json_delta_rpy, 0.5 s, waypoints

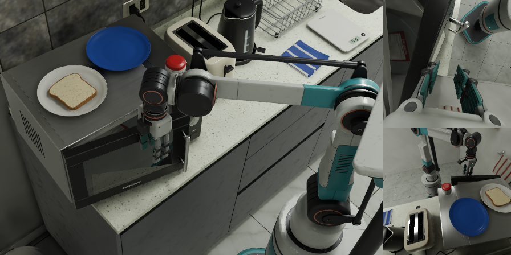R 551 -47 260, 1 0 -100, -65 76 -1, 45. Camera 484 836 1474, -2 -62 -78, -100 -4 6

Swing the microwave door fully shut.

{"arm": {"position": {"x": -2.5, "y": -65.7, "z": 0.2}, "rotation": {"roll": -0.4, "pitch": 0.1, "yaw": -0.1}}}
